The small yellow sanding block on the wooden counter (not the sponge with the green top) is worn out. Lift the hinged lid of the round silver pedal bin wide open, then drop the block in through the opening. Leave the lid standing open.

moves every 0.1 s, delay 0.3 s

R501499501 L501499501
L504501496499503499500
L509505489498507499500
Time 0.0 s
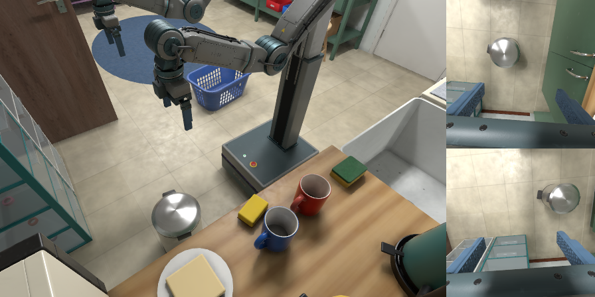C548 R401619485500600500558500419110e470598534 L471619388500600500558500419110e540598437

L516509481496513497500
L522513475495517495500
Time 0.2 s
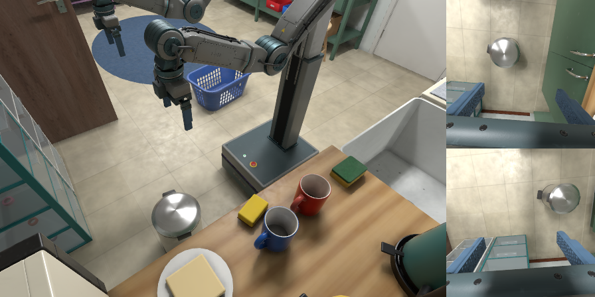C548 R401619485500600500558500419110e470598534 L471619388500600500558500419110e540598437

L525513471495519493500
L527513471496519491500
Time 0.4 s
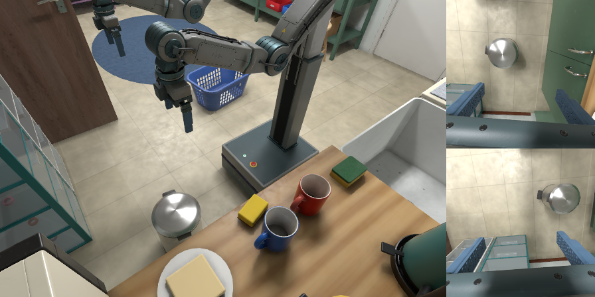C548 R401619485500600500558500419110e470598534 L473621386501600499554498416110e540599436

L528511472497519489500
R501498501 L528511474498519487500
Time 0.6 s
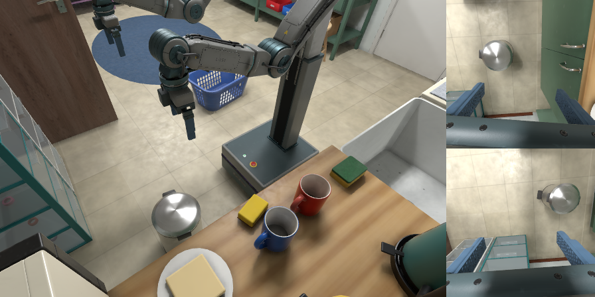C548 R401619485500600500558500419110e470598534 L477623381504600495544494411110e542599435

L528509475500519487500
L529508476500518486500
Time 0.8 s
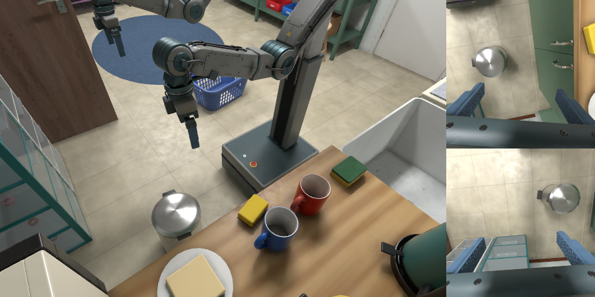C548 R401619485500600500558500419110e470598534 L481626375509599492533490406110e544600433

L530508476501518486500
L531508477502517486500
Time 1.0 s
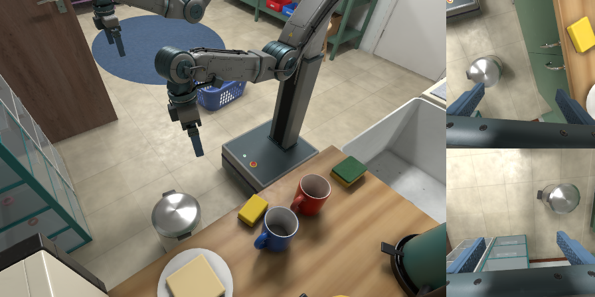C548 R401619485500600500558500419110e470598534 L486628371516598490521487403110e546600431

L531507477503517486500
L531507477502518486500
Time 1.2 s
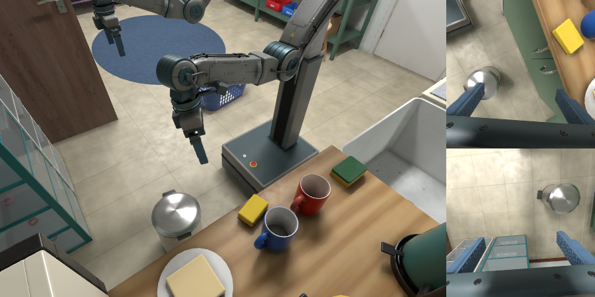C548 R401619485500600500558500419110e470598534 L491630366523597488509486401110e547599429

L530508475502519487500
L530509474501519488500
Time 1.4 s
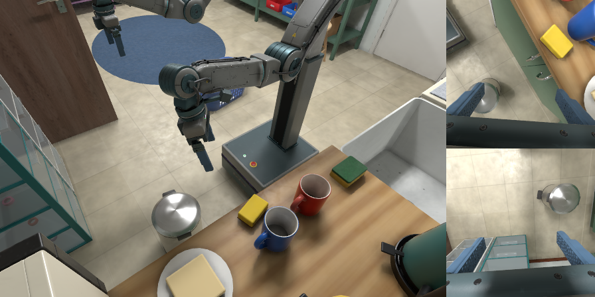C548 R401619485500600500558500419110e470598534 L496631362530595487497487401110e548598427

L529510473500519489500
L528510473499520489500
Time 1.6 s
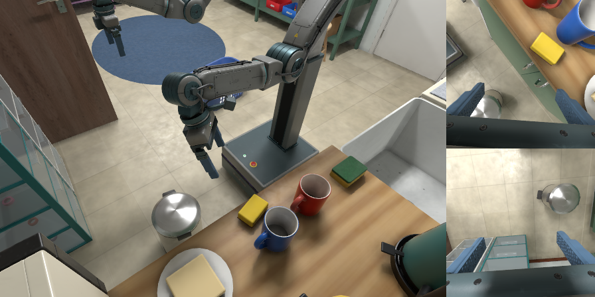C548 R401619485500600500558500419110e470598534 L502633358536592485485490402110e549598425

L527509473499519489500
L525508475500518490500
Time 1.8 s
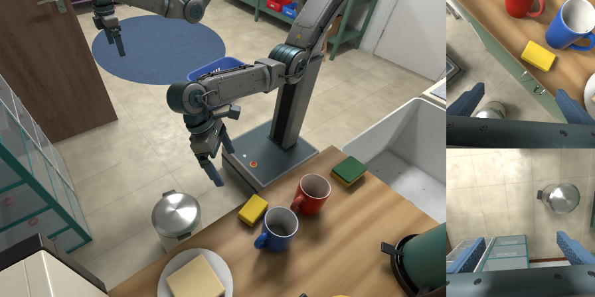C548 R401619485500600500558500419110e470598534 L507635353541589481472492404110e551598424

L522507479500515492500
L519506482500513493500
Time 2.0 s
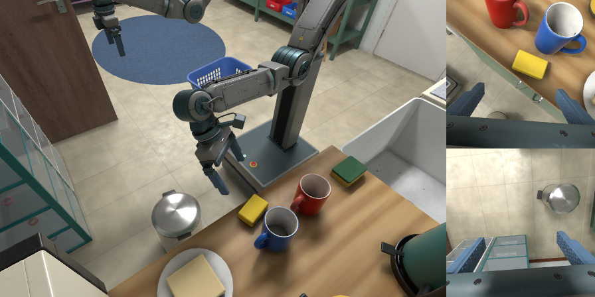C548 R401619485500600500558500419110e470598534 L512637348544586476461494408110e553599423

L513504488499509495500
L507501494499505497500
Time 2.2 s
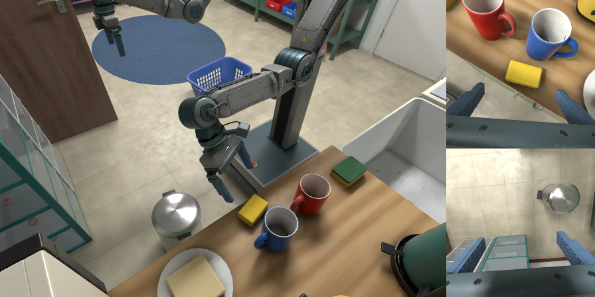C548 R401619485500600500558500419110e470598534 L516639343546584471451497413110e556600422

hold
hold
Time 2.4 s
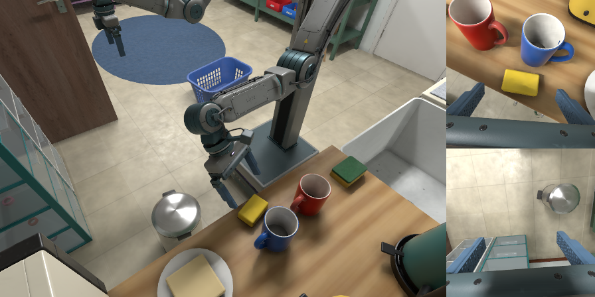C548 R401619485500600500558500419110e470598534 L519640340547582468444500417110e558601421

hold
hold
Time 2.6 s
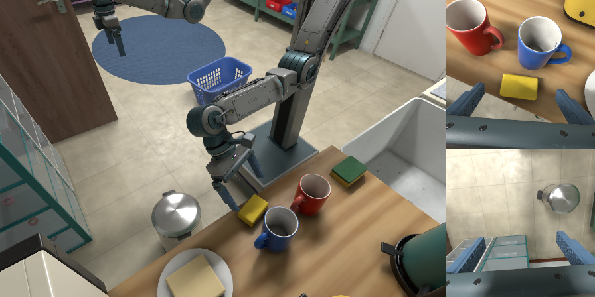C548 R401619485500600500558500419110e470598534 L520641339548581466442500419110e559601421

hold
L501497502
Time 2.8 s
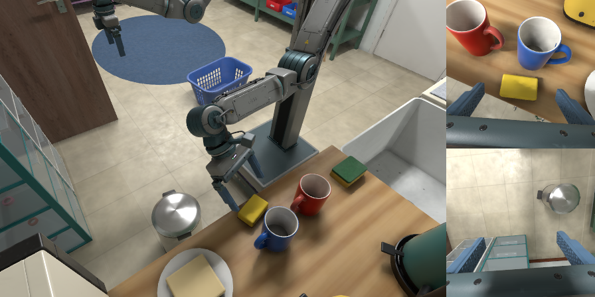C548 R401619485500600500558500419110e470598534 L520641339548581466442500419110e559601421

L501496503
hold
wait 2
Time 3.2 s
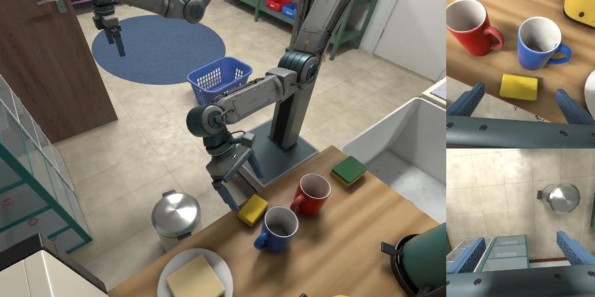C548 R401619485500600500558500419110e470598534 L520640339548581466442500419110e559601421

L504509500500502500500
L507519498500504500500
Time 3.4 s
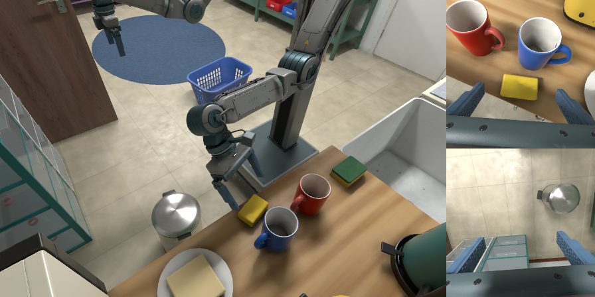C548 R401619485500600500558500419110e470598534 L520640339548581466442500419110e559602421

L510528497500505500500
L510529495500504500500
L509528496
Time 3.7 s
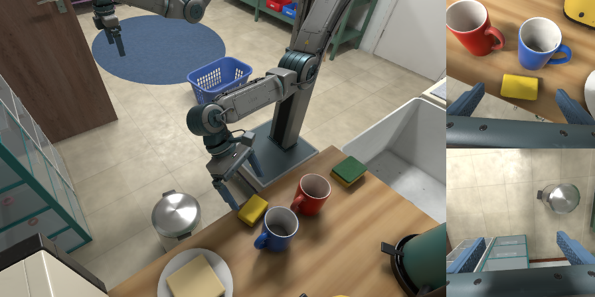C548 R401619485500600500558500419110e470598534 L520641339548581465441500419110e559602422

L507525496
L505519498
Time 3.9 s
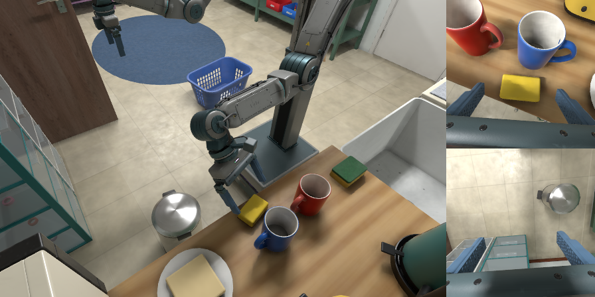C548 R401619485500600500558500419110e470598534 L522646338547581464439500421110e561604422

L504514498
L503507500
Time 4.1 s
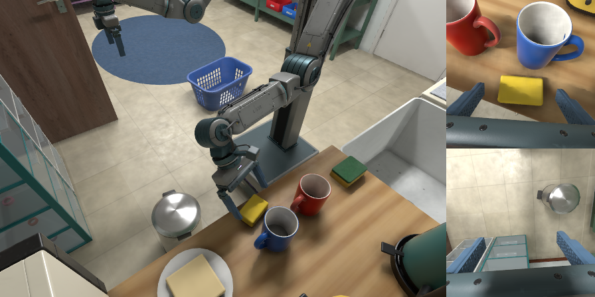C548 R401619485500600500558500419110e470598534 L523651337546581464438500422110e562604422

hold
hold
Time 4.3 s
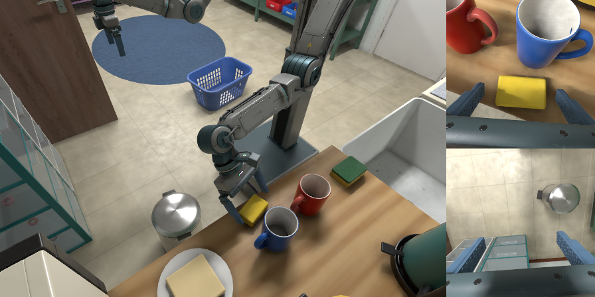C548 R401619485500600500558500419110e470598534 L524655336546581464438501422110e562604422

hold
L501499501500500501460
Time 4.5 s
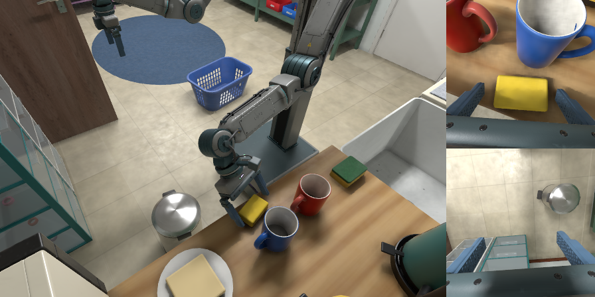C548 R401619485500600500558500419110e470598534 L525658336546581464438501422110e562604422

L501499501500500500460
L501498501500500500460
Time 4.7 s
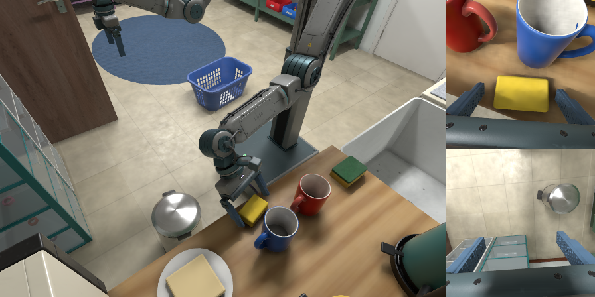C548 R401619485500600500558500419110e470598534 L525658336546581463438500422110e562604422

L500498502500500500460
L500498502500500500460
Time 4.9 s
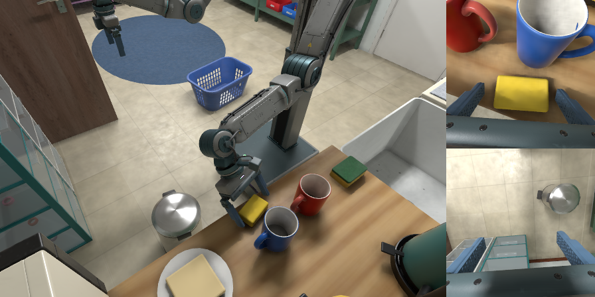C548 R401619485500600500558500419110e470598534 L525658336546581463438500422110e562604422

L500498502500500500490
L500496501500500500490
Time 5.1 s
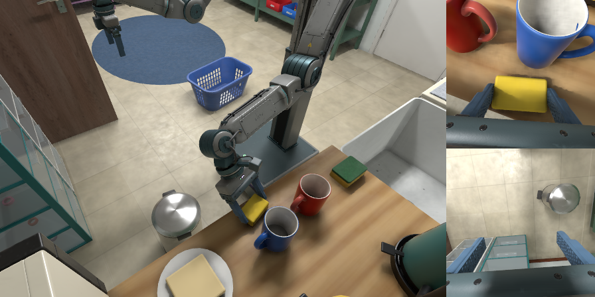C548 R401619485500600500558500419110e470598534 L525658336546581464438500422079e562604422

L499489502500500500490
L498480504
L494472507
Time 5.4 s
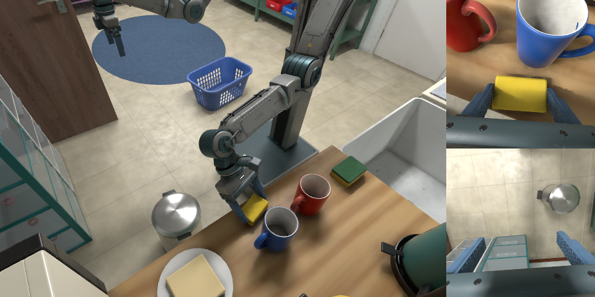C548 R401619485500600500558500419110e470598534 L525658336546581464438500422079e562604422

L490469511
L485470514
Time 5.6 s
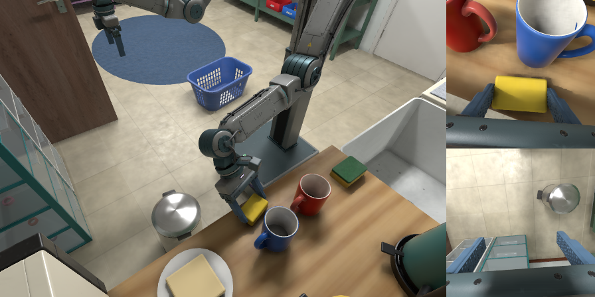C548 R401619485500600500558500419110e470598534 L525657336546581464438501422079e562604422

L484475515
L488484511
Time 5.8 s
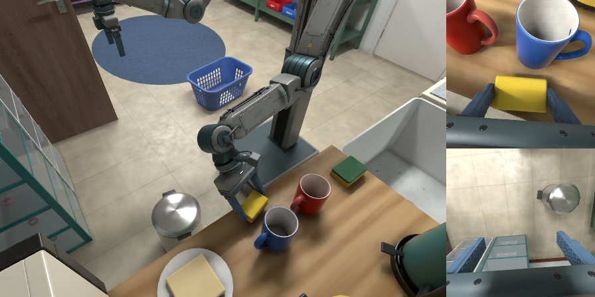C548 R401619485500600500558500419110e470598534 L524653337546581464437500422079e562604422

hold
hold
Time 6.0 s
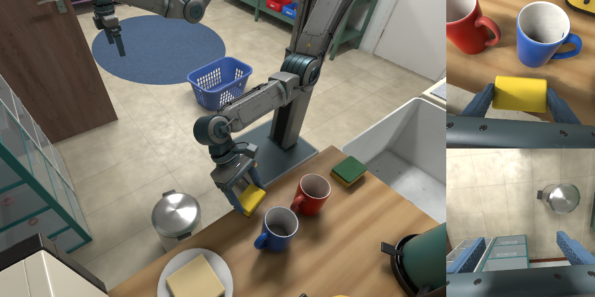C548 R401619485500600500558500419110e470598534 L521648339546581464437500422079e561604423

hold
hold
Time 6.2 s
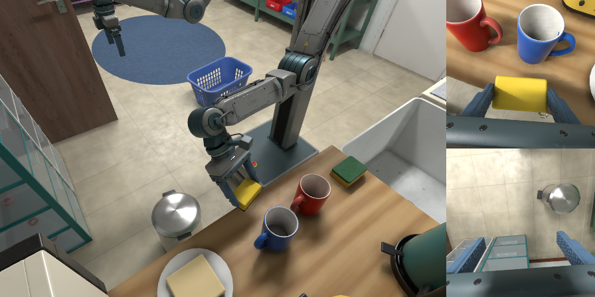C548 R401619485500600500558500419110e470598534 L518644341546581464437500422079e559604424

hold
R502503498498505499460 L494495510500506501500
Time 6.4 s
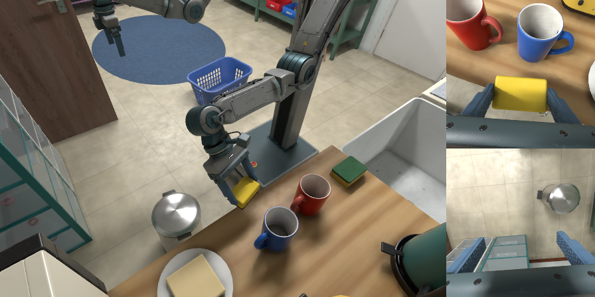C548 R401619485500600500558500419110e470598534 L518644342546581464438501422079e559604424

R504507494497510498460 L488493518500511502500
R507511491496515496460 L483491525500516503500
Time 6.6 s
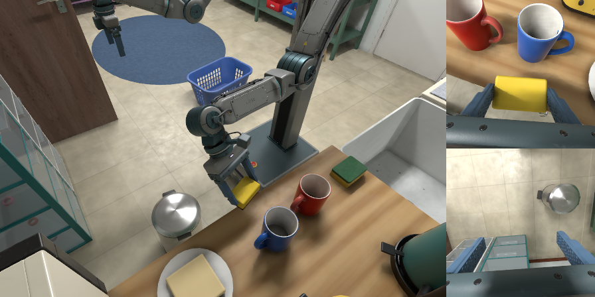C548 R401619485500600500558500419110e470598534 L518644341546581464438501422079e559604424

R509512489496518495500 L482490527500517503500
R512513489496520493500 L482490529501518503500
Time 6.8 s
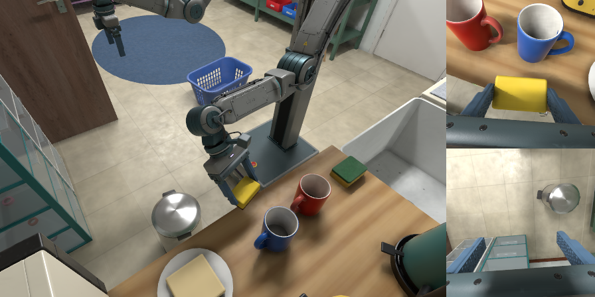C548 R401619485500600500557500418110e470598534 L518644342545581463436500423079e559604424

R513513488496521491460 L483490529501518503500
R513513489497521490460 L485490529501519503500
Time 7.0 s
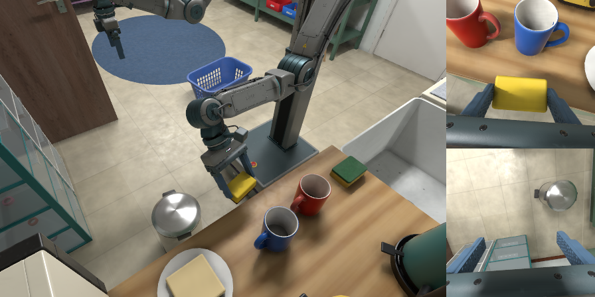C548 R402621483502600497550497413110e470599534 L514643346540582459430499429079e560608428

R512512488497521491460 L486490528501519503500
R512512488497521491460 L488490529501518503500
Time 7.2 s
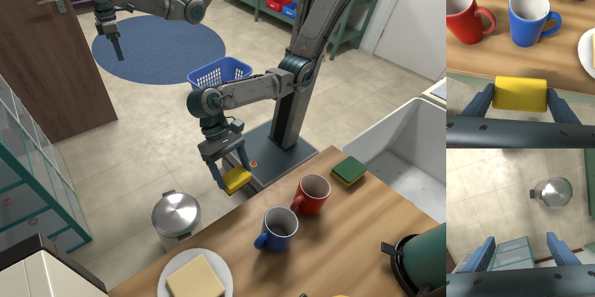C548 R404624481505600495539493408069e471599534 L511641351534583455422498437079e561612433

R512512487497521492500 L489490529501518504500
R512513488497521492460 L490490529500518504500
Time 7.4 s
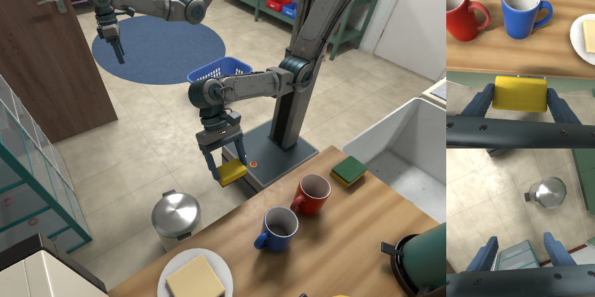C548 R406627479511599492526489404070e471599534 L508639356527584452415497447079e563615437

R511513487496522492470 L491490529500519504500
R511513487496522492500 L492490530501518503500
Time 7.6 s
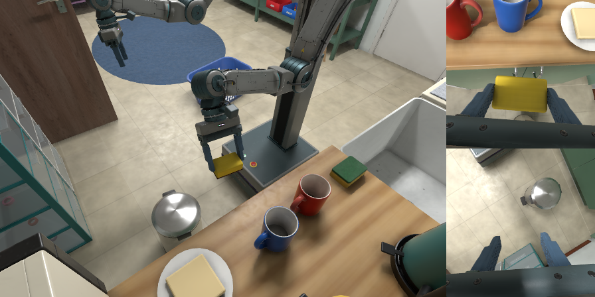C548 R408629476515598488513487402049e471599534 L506638361520584450410496457079e564618441

R510513487496522492500 L493489530501518503500
R511513487496521492500 L494490530501518503500
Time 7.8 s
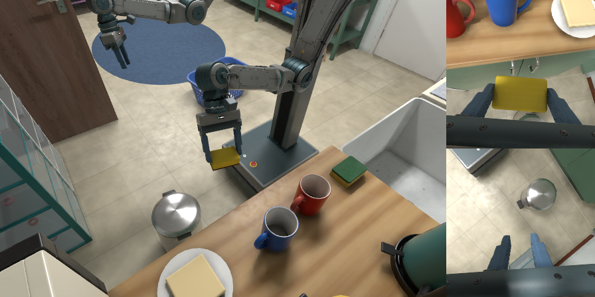C548 R410631474518597485499485401030e472600534 L504636366512585449406493467079e566620445

R511513487496521492500 L495491530501519503500
R511513486496521493500 L496490530501519503500
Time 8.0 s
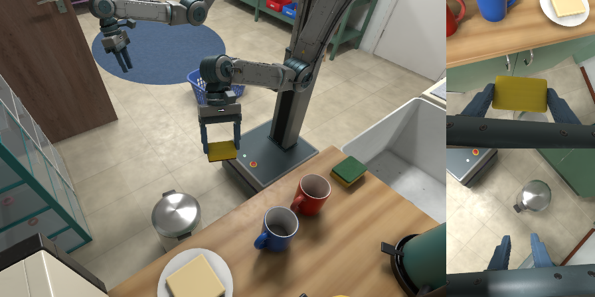C548 R412634471520596480485483403022e473601535 L502635371504585448403491478079e568623449

R510512486496521493500 L496490531501518503500
R510513486496521492500 L496490531501518504500
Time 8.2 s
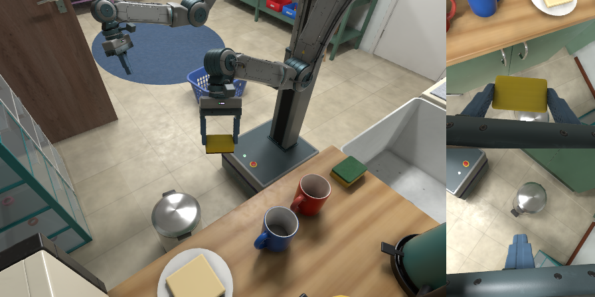C548 R414637469522594475471482406000e474603535 L501633376497586448401490489079e569625452

R510513487496522492500 L495490531501518504500
R510513487497522492500 L496490531501519503500
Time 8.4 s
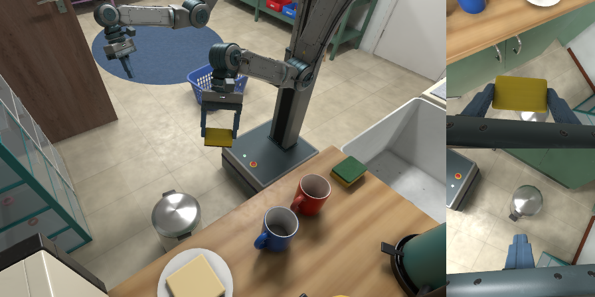C548 R415639466523593470458481411000e475604536 L500632381489586450401488501079e571626456

R510513487497522492500 L496489531501519503500
R509512486496521493500 L496490531501518503500
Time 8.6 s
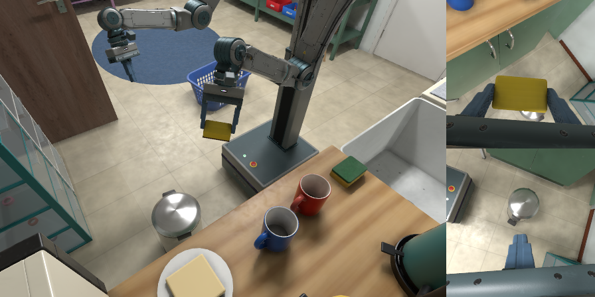C548 R417642464523591465446482418000e477606536 L499630387482586452402486512079e573628459

R509513486496521493500 L496490531501518504500
R509513486496521493500 L496490532501518504500
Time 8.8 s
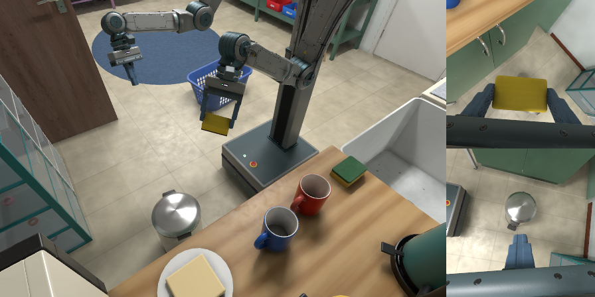C548 R419644461523589460435483426000e479608537 L498629392475585454404484523079e574629462

R509513487496522492500 L496489532501519504500
R509513488496522492500 L497490530501518503500
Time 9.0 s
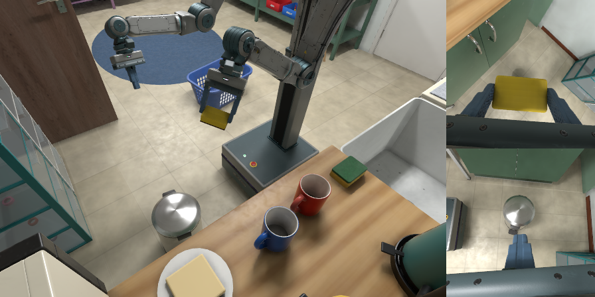C548 R420647459521587456425486436000e481609537 L497627397468585458407482533079e576630465

R508512487496521492500 L497491527501516502500
R508512488497520493500 L498492523501513502500
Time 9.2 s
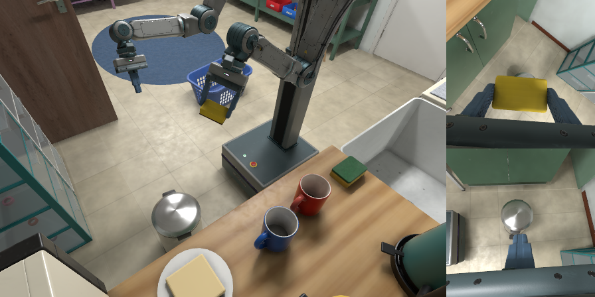C548 R422649456519585451417488446000e483611538 L496625403462584462412480543079e577631468

R507510489497518494500 L498494519501510502500
R507509491497516495500 L499496512500507502500
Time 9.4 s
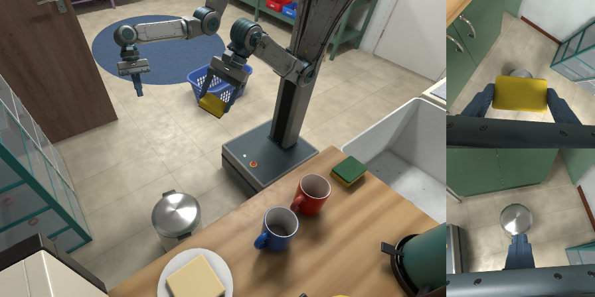C548 R423652454516583447409491458000e486613538 L495624408456584468418478553079e578631470

R505507493498513496500
R504504496499508497500
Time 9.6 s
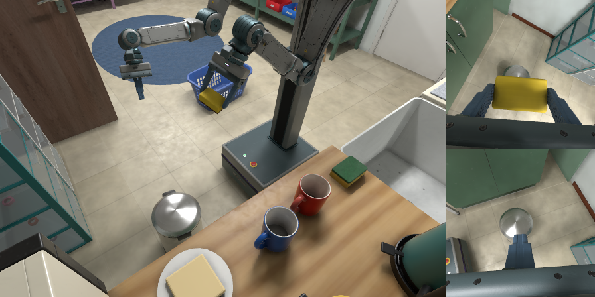C548 R424654451513581443405495470000e489615538 L495622413453583472423477560079e578632472

L501498501500500500500
R501499500
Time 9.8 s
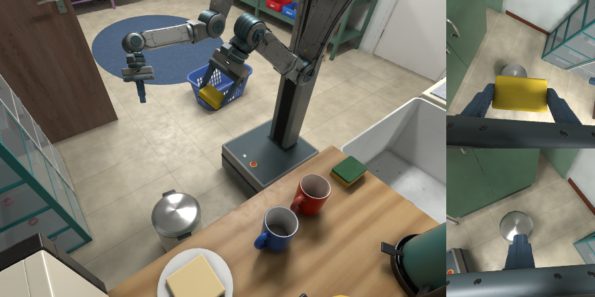C548 R425656450510580441402498480000e491616538 L494622415450583475427476563079e578632473

hold
hold
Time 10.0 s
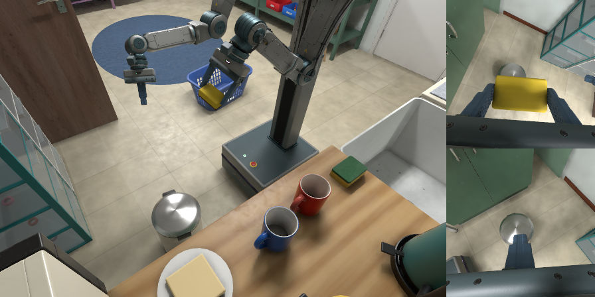C548 R426657449508579440401500487000e493617538 L494622415450583475428475564079e578632473

hold
hold
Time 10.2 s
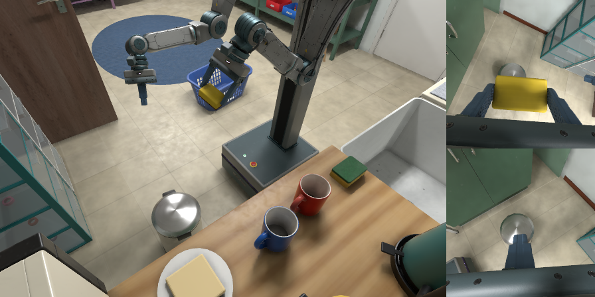C548 R426658448508579439401500487000e493617538 L494622415450583475427475564079e578632473

R502497501
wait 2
R501498501
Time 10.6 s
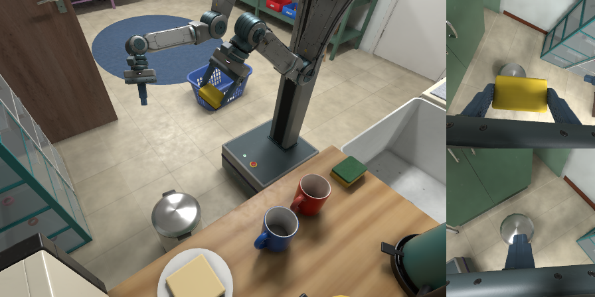C548 R426658448508579439401500487000e493617538 L494622416450583475427475564079e578632473

hold
hold
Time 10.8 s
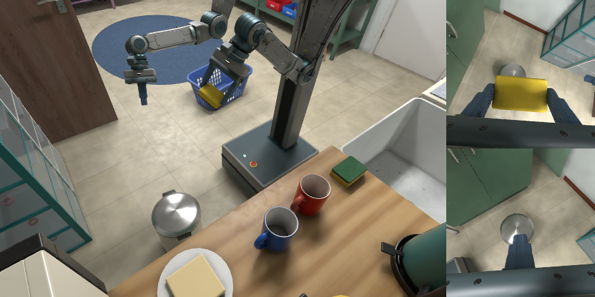C548 R426657448508579439401500487000e493617538 L494622416450583475427475564079e578632473

R501499501 L501500501
R501502501e499503500 L501503501e499503499
R501507501e499508500 L501507501e499508499
R501513501e499514500 L501513501e498514498
R500518501e498519500 L501518500e498519498
